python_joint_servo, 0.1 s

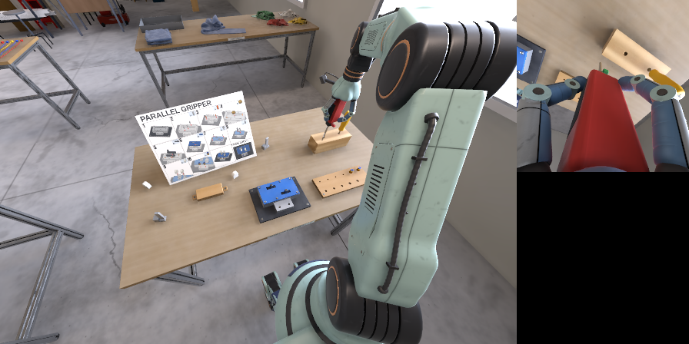R joints 31 28 73 6 72 56, 489 -281 234, 2 2 -100, 2 -100 -2, 42, tips 0 -31 146, 26 16 146, -21 13 145. Torso joints 278. Base. Camera 42 186 658, 55 -19 -81, -32 -95 0
arm.servo_j([0.542, 0.481, 1.275, 0.101, 1.265, 0.981])
arm.gripper.move(0.042)
arm.move_thumb(0.000, -0.031, 0.146)
arm.move_index(0.026, 0.016, 0.146)
arm.move_middle(-0.021, 0.013, 0.145)
torso.move(0.278)
base.move(0.000, 0.000, 0.000)

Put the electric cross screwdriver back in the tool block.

arm.servo_j([0.562, 0.619, 1.042, 0.101, 1.359, 1.005])
arm.gripper.move(0.027)
arm.move_thumb(0.000, 0.009, 0.122)
arm.move_index(-0.022, -0.009, 0.107)
arm.move_middle(0.019, -0.013, 0.109)
